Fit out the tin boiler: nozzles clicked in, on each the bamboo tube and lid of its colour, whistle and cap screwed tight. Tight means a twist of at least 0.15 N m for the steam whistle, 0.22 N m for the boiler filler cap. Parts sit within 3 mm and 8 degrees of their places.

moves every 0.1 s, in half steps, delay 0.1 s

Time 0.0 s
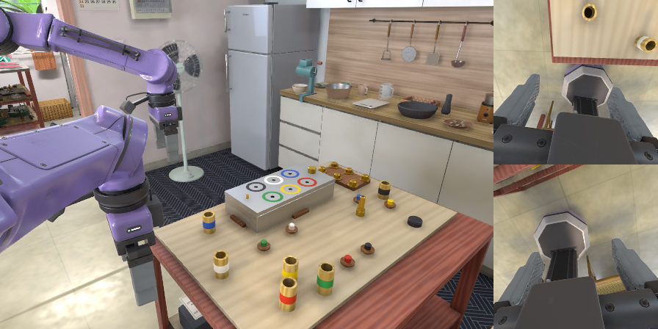C525 R458587348500600500549500413094e448520265 L446581455500600500549500413094e368502435

hold
B500500503
B500500511
B500500522
R499500502 L498500501 B500500534
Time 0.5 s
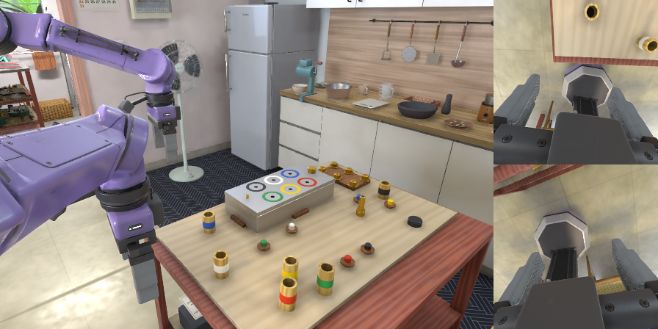C525 R458587349500600500551500414094e449520266 L444581457500600500550500414094e367502435

L497500503 B500500544
R499500504 L497500503 B500500553
L497500503 B500500561
B500500568
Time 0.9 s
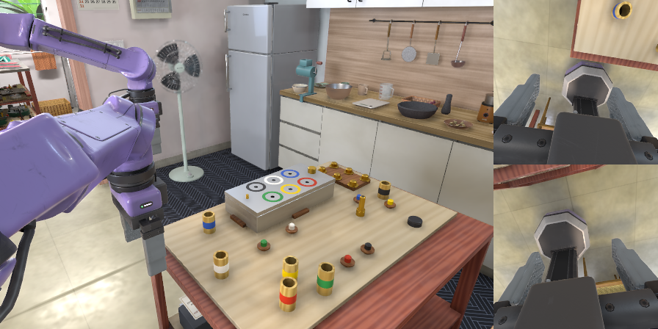C525 R456587364500600500562500421094e457520278 L428581468500600500561500421094e356502437

B500500574
R498498501 L498500501 B500500579
B500500582
B500500583
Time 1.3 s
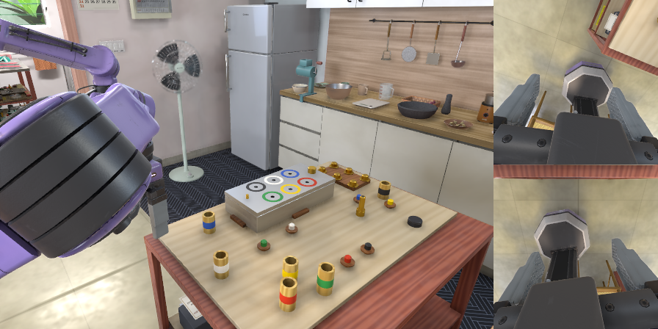C525 R449587386500600500577500436094e469520302 L399581482500600500577500436094e336502435

B500500582
B500500581
B500500578
B500500573
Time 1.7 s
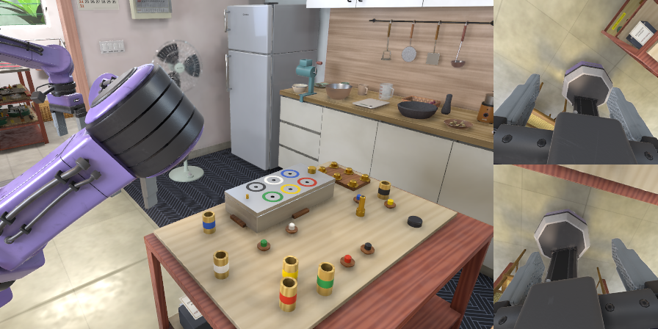C525 R436586408500600500590500456094e475519331 L364581489500600500590500456094e315502429

B500500566
B500500558
B500500549
L502498499 B500500540
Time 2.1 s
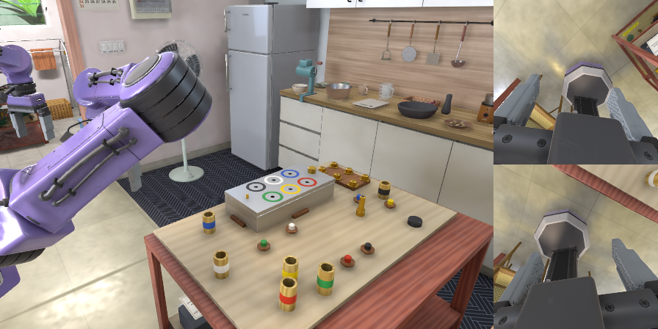C525 R422586422500600500597500474094e475519355 L337581489500600500596500474094e298502420

R502500499 B500500530
B500500519
L504500499 B501500509
R503500497 B506500508
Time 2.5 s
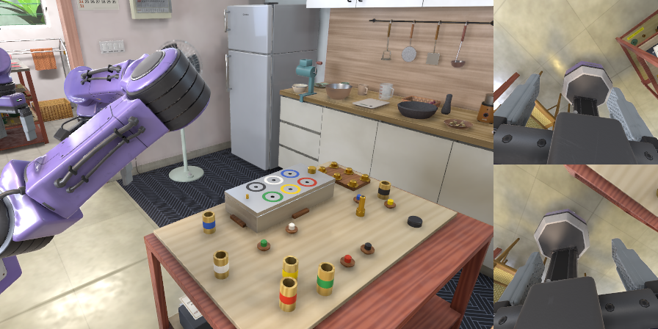C525 R416586427500600500598500482094e473520366 L326581487500600500598500481094e292502414

B517500518
R501502502 L501502504 B529501533
B541502547
R496504513 B551503557
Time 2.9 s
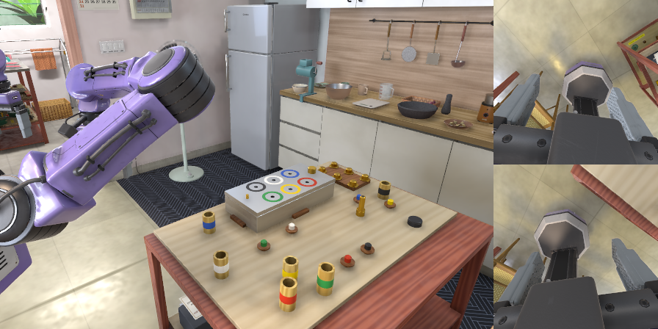C525 R412586438500600501599500488094e473520378 L318580492500600501599500488094e289502417

R495502509 L494504507 B559503565
B564504571
L496500499 B567505575
B567505576
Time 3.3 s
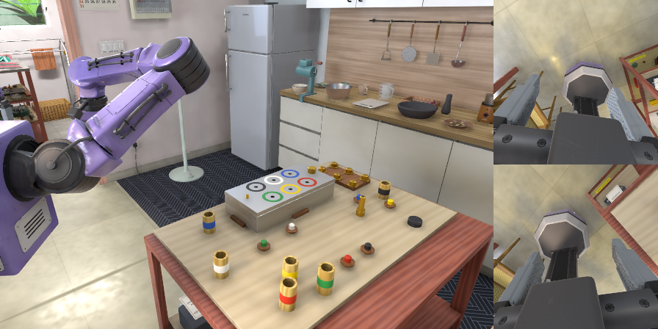C525 R395587474500600500600500508094e467520424 L292581509500600500600500507094e279502428

B565504572
B561504566
R499498496 B554503560
B545503551
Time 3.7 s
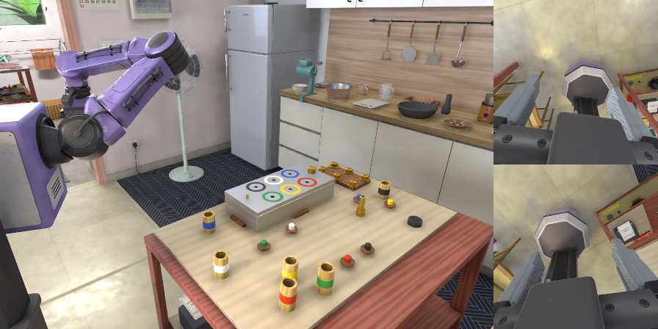C525 R368587507500600500596500528094e449520473 L260581519500600500596500528094e265502438

L504496495 B534502538
B523501524
R506498493 L505496495 B511501509
B504501500
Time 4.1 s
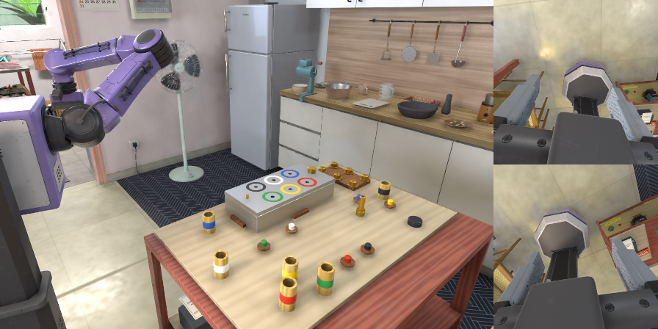C525 R353587521500600500593500537094e434519499 L245582522500600500593500537094e256502442

L507496498 B505501494
B511501489
B517500483
B522500476
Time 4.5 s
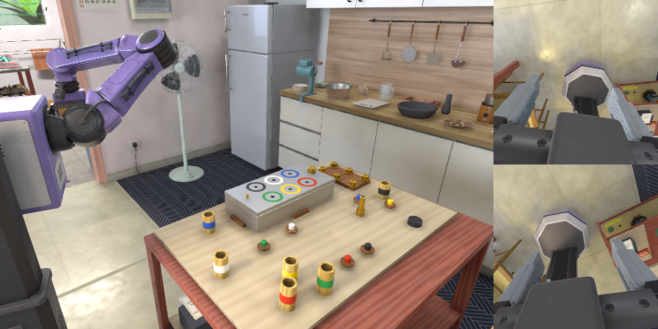C525 R355586522500600500593500536094e435520501 L247580526500600501593500536094e255502445

R500502506 L500502506 B527500471
B532500466
L504498499 B537499459
B541498454
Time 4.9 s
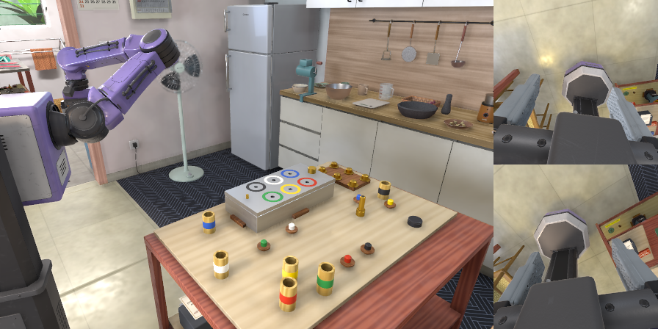C525 R359586533500600500596500529094e437520505 L251581545500600500596500528094e254502462

B545498450
B550498448
R502500501 L501500502 B554497443
B558496438
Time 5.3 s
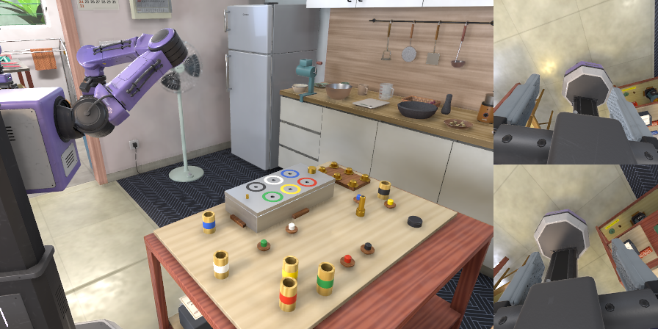C525 R369586548500600500599500515094e442520509 L264581575500600500599500515094e255502491

B561496436
B564496435
B566495432
L502500501 B569495429
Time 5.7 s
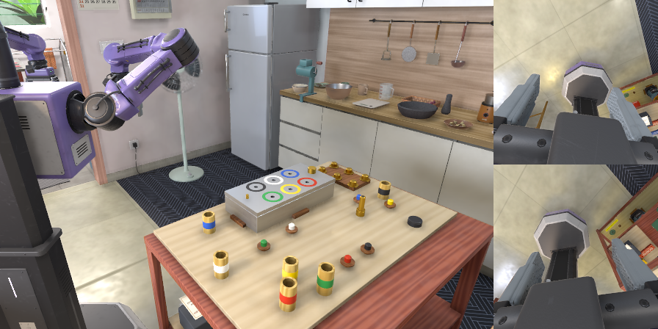C525 R385586566500600500600500497094e450520514 L287581612500600500600500497094e262502530

B572494429
B574494428
B575494426
B576494427
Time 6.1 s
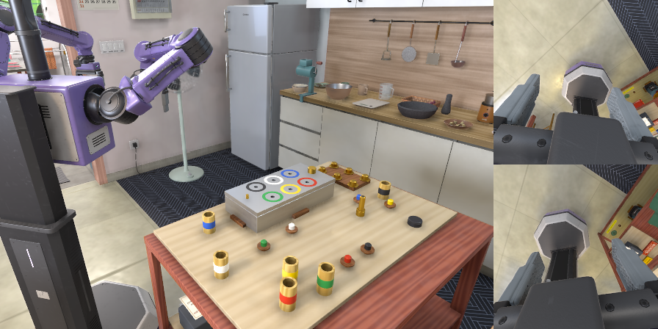C525 R408586583500600500597500475094e460520518 L322581649500600500597500475094e280502573

B578494425
B578494424
L502500499 B578494424
B578494424
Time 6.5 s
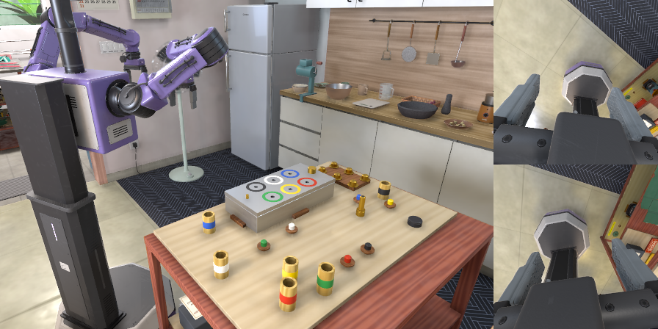C525 R436586596500600500589500454094e471520521 L366581680500600500589500454094e309502615

R503500497 B578494424
B577494424
B575494426
B574494429
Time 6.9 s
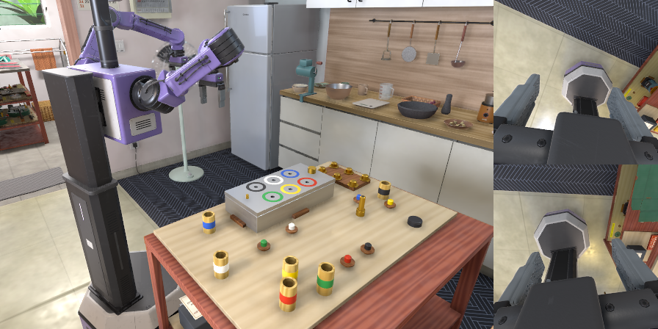C525 R466586603500600500576500435094e484520521 L417581699500600500576500435094e346502649

B572494430
B570494433
B567495435
B564495439
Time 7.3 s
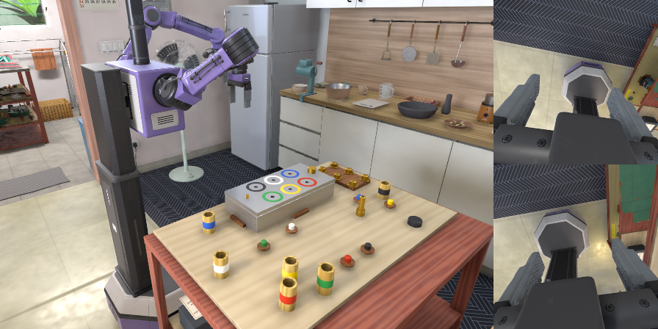C525 R494587602500600500561500421094e495520519 L467581707500600500561500421094e387502673

B561496442
B558496446
R498500499 B555497450
B551497454
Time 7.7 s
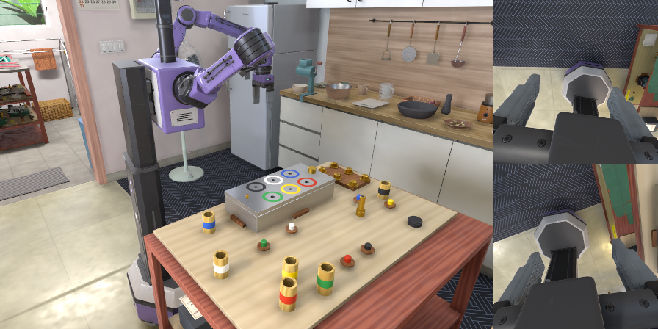C525 R518587596500600500546500411094e503520515 L510581704500600500546500411094e426502686

B547497459
B542498462
L496498499 B538498468
L496498501 B533499473
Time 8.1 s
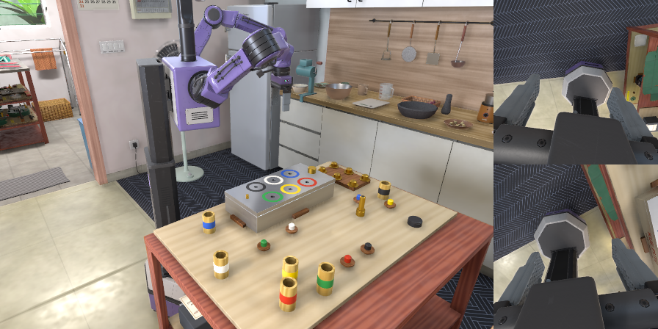C525 R535587590500600500533500406094e510520511 L541581698500600500533500406094e458502691

B528499477
R498498501 B523499482
L495498503 B519499486
L496498501 B514500491
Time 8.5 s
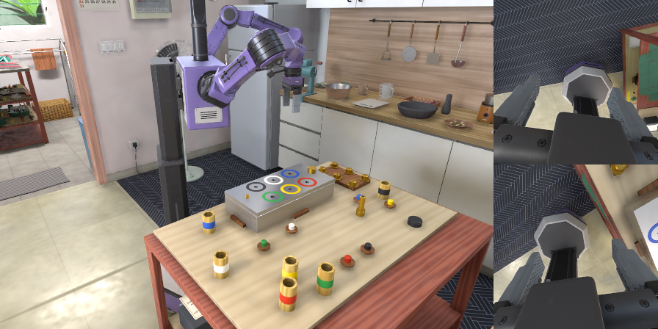C525 R544587585500600500526500403094e513520508 L559581693500600500526500403094e477502692

B508500495
hold
hold
hold
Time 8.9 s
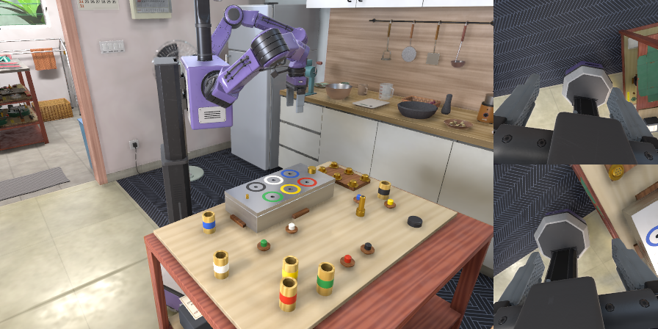C525 R547587585500600500525500403094e516520508 L563581692500600500525500403094e482502693

hold
hold
hold
hold
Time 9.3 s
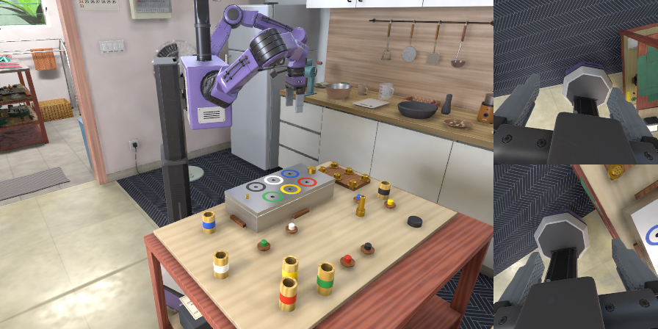C525 R546587585500600500525500403094e515520508 L563581692500600500525500403094e482502692

hold
hold
B501500495
B504500487
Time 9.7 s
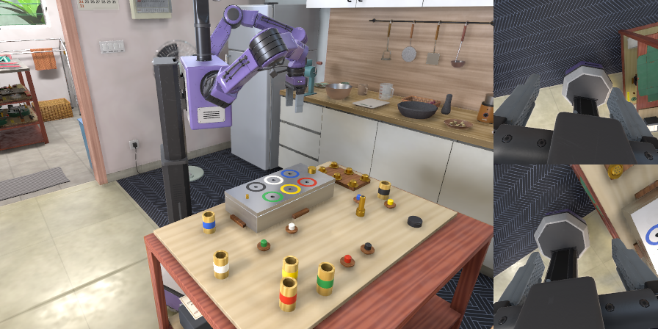C525 R546586585500600500525500403094e515520507 L563581692500600500525500403094e482502692

B507500476
L503500497 B509500467
B511500458
R501500498 B513499449
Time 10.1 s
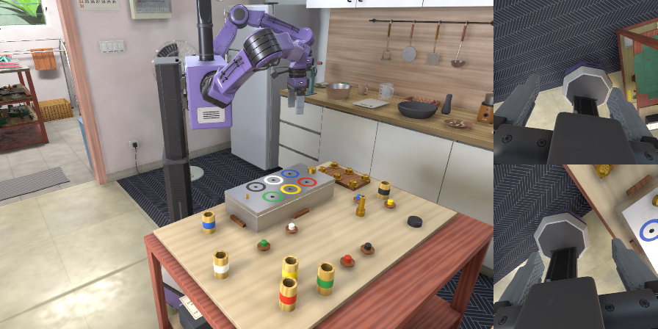C525 R547586577500600500517500401094e511520504 L572581683500600500517500401094e490502690

R499500498 L501500498 B516499441
B517499435
L503500497 B519499430
R501500498 B520499424
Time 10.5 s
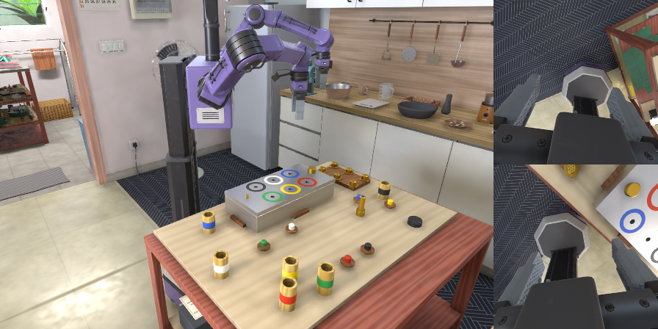C525 R547586560500600500499500400094e499520494 L590581659500600500499500400094e510502682

R499500498 B521498420
L499500498 B521498418
B522498418
B522498419
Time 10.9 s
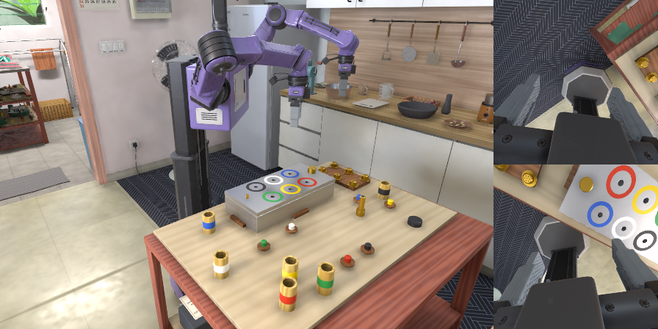C525 R541587538500600500475500403094e479520486 L607581624500600500475500403094e534502665

B521498419
B520498421
B519498425
B518498431
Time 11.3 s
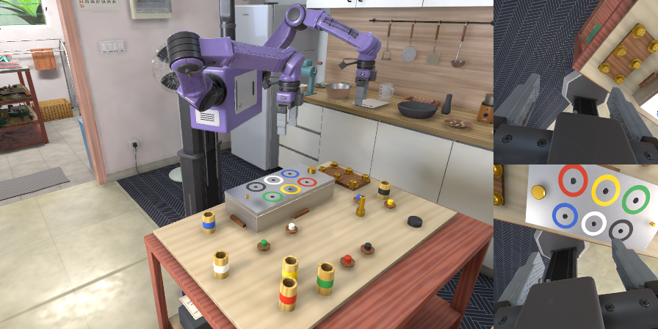C525 R531587518500600500454500411094e459520481 L616581586500600500453500412094e554502643

B516499438
B514499445
B512499452
B510499459
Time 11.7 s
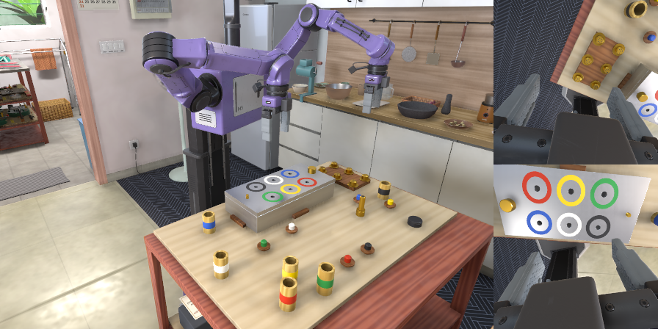C525 R521587505500600500439500421094e443520482 L616581557500600500439500421094e566502624

L499498502 B507499469
R501498502 L501500504 B504499479
B502499489
R503498505
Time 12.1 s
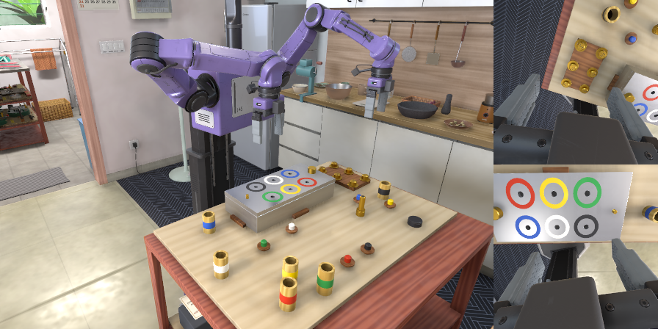C525 R516587499500600500433500426094e434520483 L614581545500600500433500426094e570502613

hold
hold
L500498500
hold
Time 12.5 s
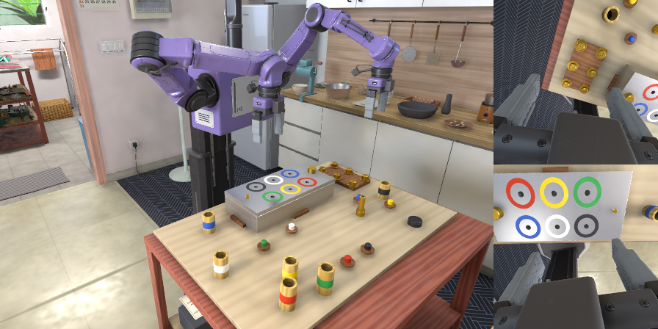C525 R516586500500600500433500426094e434520483 L614581545500600500433500426094e570502613

hold
hold
B500500500
L499504502502502501500
L496518507503506503500e519510507
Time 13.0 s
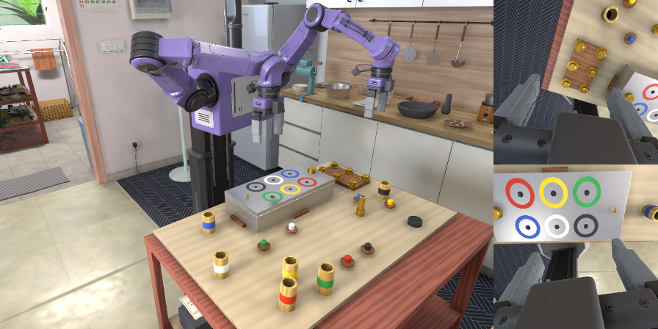C525 R516586500500600500433500426094e434520483 L614581545500600500432500426094e570502613

L489540516506516508500e540522519
L486564527509526513500e567540535
L486582538508534515500e586560549
L490590543507540512500e599578563
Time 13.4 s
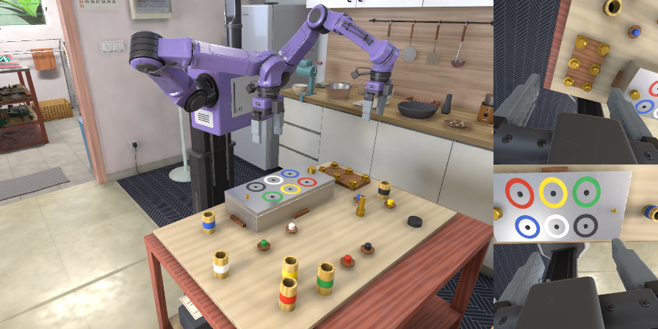C525 R515586500500600500433500426094e434520483 L613586547497600503428500431094e575505615

L498586545502542509500e601592578
L511576544495540503500e595602586
L523562544491536495500e579604590
L534548541488528490500e561600587
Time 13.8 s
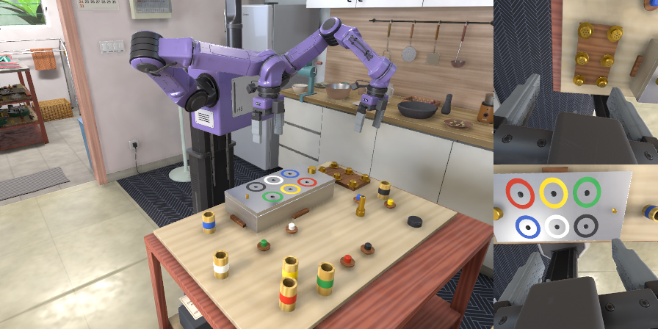C525 R516586500500600500433500426094e434519483 L612599553492599507415497448094e590517625

L539534538489520489500e543586578
L538522529491512489500e529568562
L528514520
L514506510497502495500
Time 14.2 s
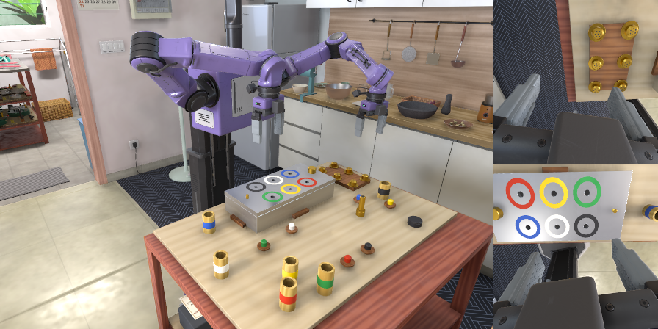C525 R516586500500600500433500426094e434520483 L617606559498600501408498460094e598532638

hold
hold
hold
hold
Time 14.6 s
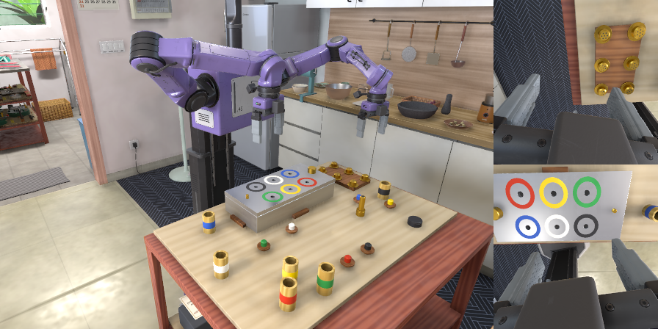C525 R516586500500600500433500426094e434520483 L619606561500600500408500461094e599534640

R508494508
R519492520
R542506543500494500500 L500500500
R565524566500486500500e589472508
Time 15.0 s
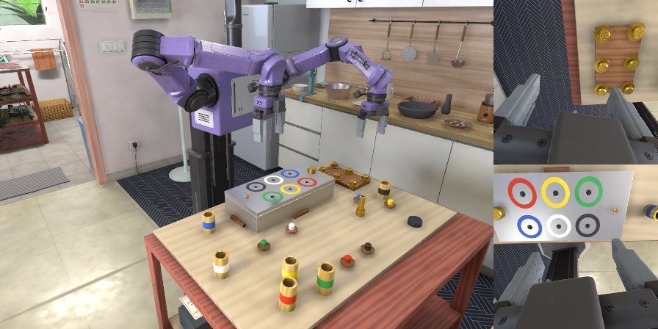C525 R517586501500600500433500426094e435519484 L619606561500600500408500461094e599534640

R583548583500474500500e619480506
R592562594500464500460e637492507
R596572597500458500460e646504511
R595578599502456499471e649516518
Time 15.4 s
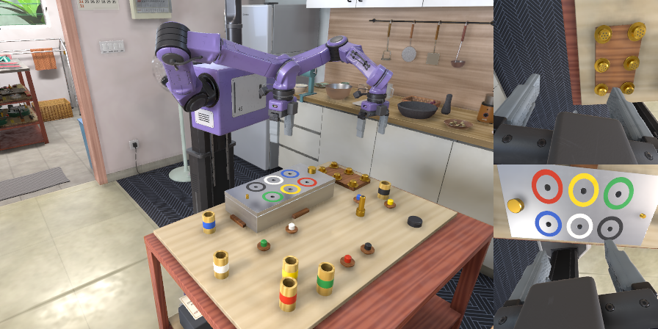C525 R529593513499600499443499418061e451515485 L619606561500600500408500461094e599534640

R595580601502454499500e647528524
R595582601502454499500e645538530
R595584599501454498500e641548537
R596586597501454496500e635558543
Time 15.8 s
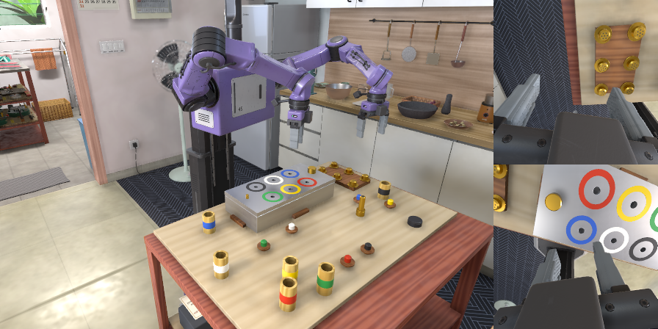C525 R544605528499600500464499407047e474518489 L619606561500600500408500461094e599534640

R594588596501454496500e629568552
R592588596501454496500e619576558
R590588595501454498500e611582564
R590590593501454498500e603590570
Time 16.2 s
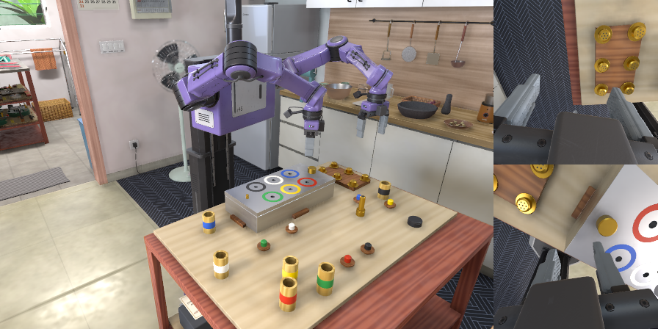C525 R558618543499600500488499401047e495527496 L619607561500600500408500461094e599534640

R586590588501454498500e592594573
R580590580501456498500
R560578562501460498500
R540560542501468498500
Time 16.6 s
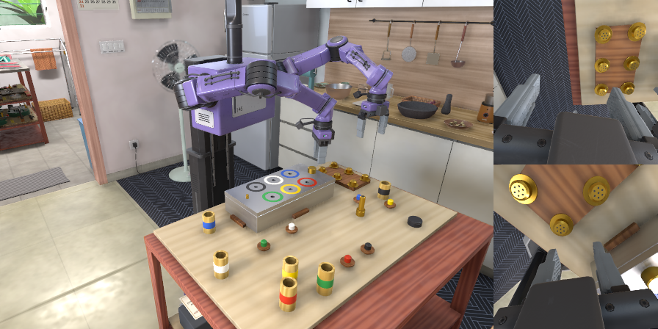C525 R571632556499600500512500401047e510541507 L619607561500600500408500461094e599534640

R521538522
hold
R503508503501496498500
R502502501
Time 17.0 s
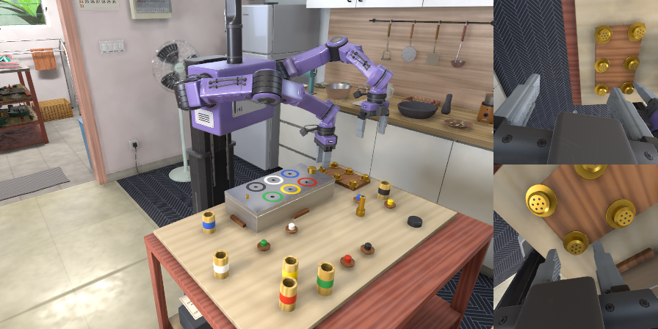C525 R575638560499600500522500403047e515549513 L619606561500600500408500461094e599534640

hold
hold
R501512498 L498500493
R501522498 L493504481
R501530498 L487532463
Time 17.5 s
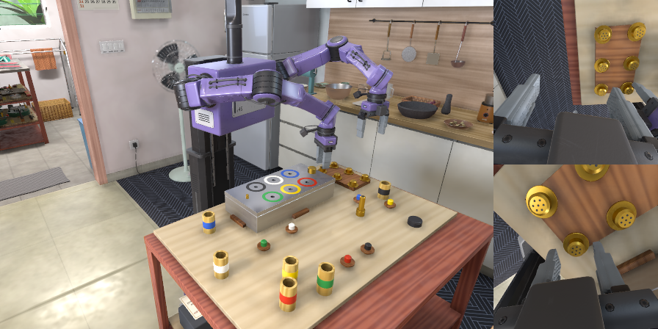C525 R575639560500600500523500403047e515549513 L619606560500600500408500461094e599534640

R501530498 L482566445
R501522498 L479600434500502500500e513532423
R500514500501500498460e501514498 L478620428500502500460e513546414
R500508500501500498460 L477626432498504499460e511554414
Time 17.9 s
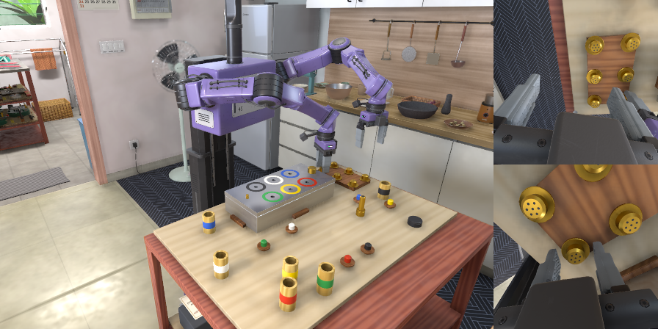C525 R575643560500600500523500403044e516551514 L617616552499600501408500461094e600535632

R500504500500500500472 L480622438499504498460e507558421
L484600454499502498487
L490576470498502499500
L494544484
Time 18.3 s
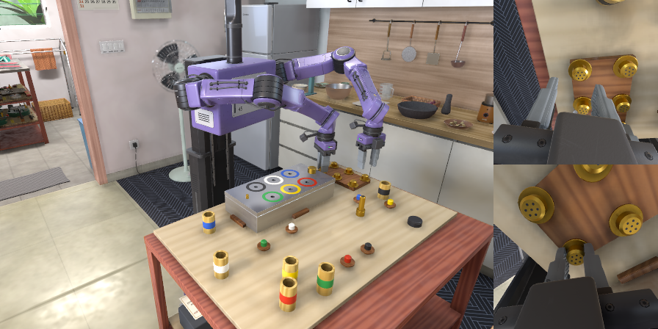C525 R575644560500600500523500403024e516552513 L614634543500600501407500462047e602544619

R499500502 L498522493
R499488502
R498468499
R493432494500502500500
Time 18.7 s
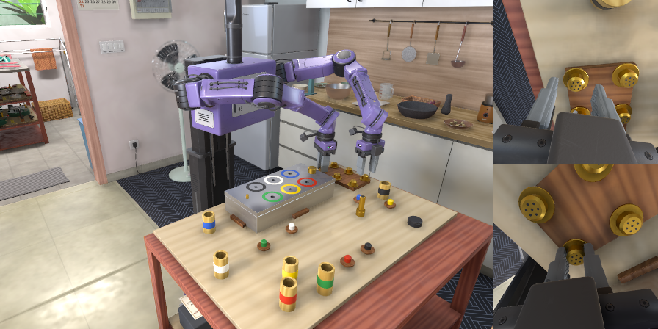C525 R575643560500600500523500403024e516552513 L613638542500600500407500463047e602547617

R486400482500508500500e474434474
R471384463500514500500e458422455
R456382442500518500500e442418440
R440396417500522500500e423420425
